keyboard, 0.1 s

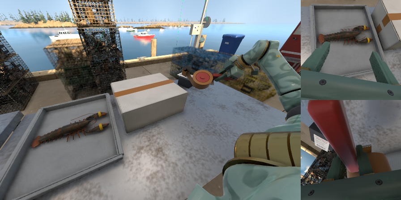R 400 262 558, -31 81 50, -20 46 -86, 22. L -354 124 88, -7 64 77, 100 0 9, 77. Base. Head -40 38. Camera 1203, 0 61 79, 100 0 0

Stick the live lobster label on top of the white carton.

R> d1 f13 s7 k3 e5 j3 x21
